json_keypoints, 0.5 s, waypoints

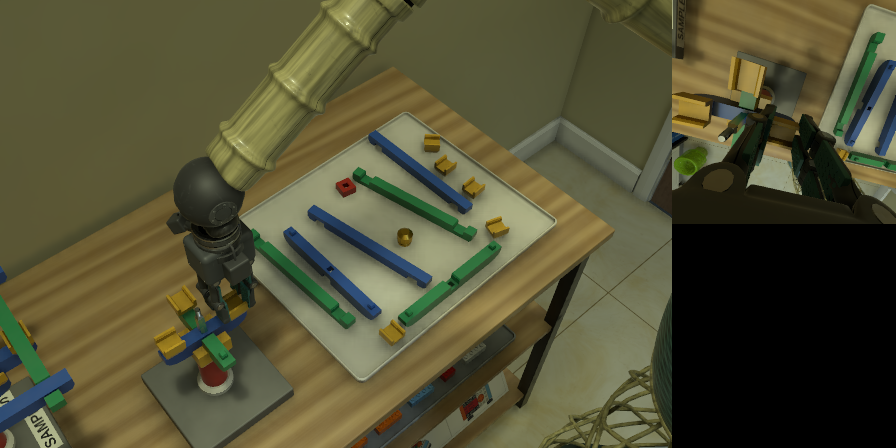R 780 121 217, 0 1 -100, -51 -86 -1, 31. Base. Camera 420 650 1147, 22 -59 -78, -94 -34 0
{"arm": {"points": [779.9, 120.8, 336.7, 793.1, 143.6, 216.9, 767.1, 99.3, 216.6]}, "base": [0.0, 0.0, 0.000]}

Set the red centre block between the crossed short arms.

{"arm": {"points": [779.7, 121.0, 336.9, 796.4, 149.8, 216.9, 762.7, 92.3, 216.9]}, "base": [0.1, 0.0, 0.000]}
